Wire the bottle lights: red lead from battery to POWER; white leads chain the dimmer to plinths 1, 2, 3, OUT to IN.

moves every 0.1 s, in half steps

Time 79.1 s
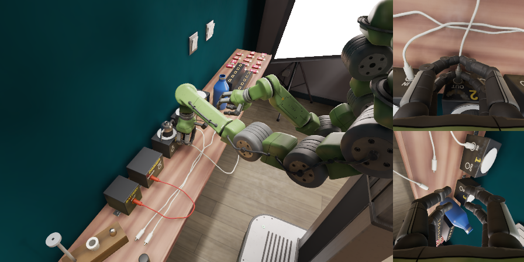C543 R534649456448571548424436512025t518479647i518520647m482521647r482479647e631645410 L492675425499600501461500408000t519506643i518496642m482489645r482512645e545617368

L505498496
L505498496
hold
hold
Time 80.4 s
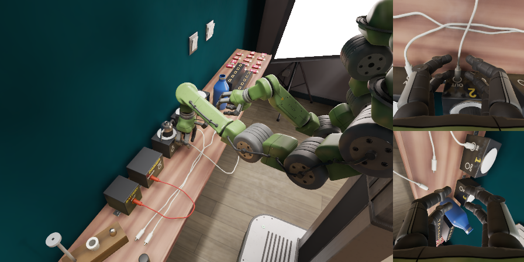C543 R534649456448571547424436512025t518479647i518520647m482521647r482479647e631645410 L492673424498600501461500408025t519521646i518480647m482478647r482521646e546617367

L502468486503482505500
L501464469502474514500m500501500
L503464450504470522500
L502470430507466530500
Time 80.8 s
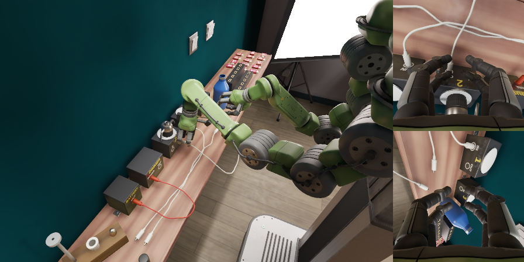C543 R534650456448571547424436512025t518479647i518520647m482521647r482479647e631645410 L492666418488599502478500403025t519520646i518479647m482479647r482521647e551622361

L497476415510464535500
Re498502501 L494484403513464536500e563550423
L492488395514462535500
L487492389516462530500
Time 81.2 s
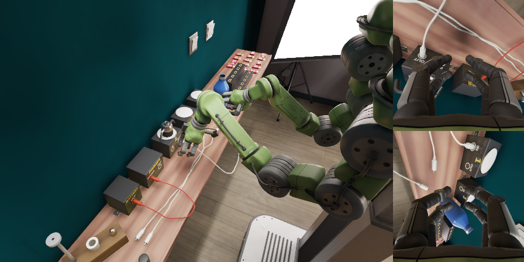C543 R534649455448571547424436512025t518479647i518520647m482521647r482479647e631645410 L490662398462592505504507400025t519520646i518479647m482479647r482521647e565633345

L482496387516464525500
L477500387517466516500
L474502389517466507500
L467500389516466497500
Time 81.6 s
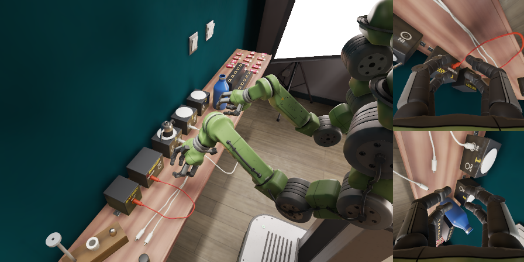C543 R534649455448571547424436512025t518479647i518520647m482521647r482479647e631645410 L485661374449586506528523407025t519520646i518479647m482479647r482521647e574640331

L464502391515466486500
L460504393515464475500
L457506396511462468500
L455510406507464463500
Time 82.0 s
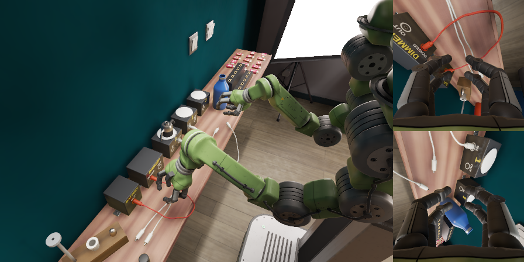C543 R534649455448571547424436512025t518479647i518520647m482521647r482479647e631645411 L476662351463593504555525421025t519520646i518479647m482479647r482521647e566638328

L455514415506464462500
L460518426503466465500
L466522438501468469500
L473526453499470474500
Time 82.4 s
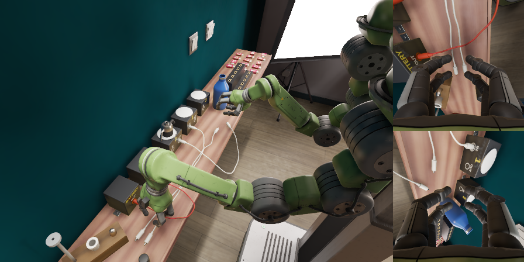C543 R534649455448571548424436512025t518479647i518520647m482521647r482479647e631645410 L468667335489599501578510438025t519520646i518479647m482479647r482521647e548630326

L481528465500474480500
L488530479499478489500
L494526487499482494500
L497514495499490498500
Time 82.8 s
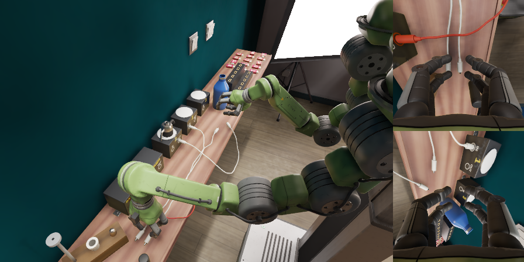C543 R534649455448571548424436512025t518479647i518520647m482521647r482479647e631645410 L465674329500600500588500453025t519520646i518479647m482479647r482521647e540627324

hold
L503498501
hold
hold
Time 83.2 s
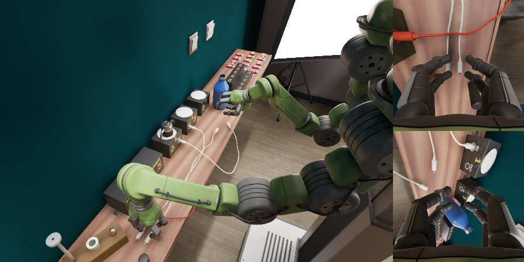C543 R534649455448571548424436512025t518479647i518520647m482521647r482479647e631645410 L464674329500600500589500454025t519520646i518479647m482479647r482521647e540628324

hold
L504498503
hold
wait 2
L507506497500498500500t500499500i500504499m500503499r500497499
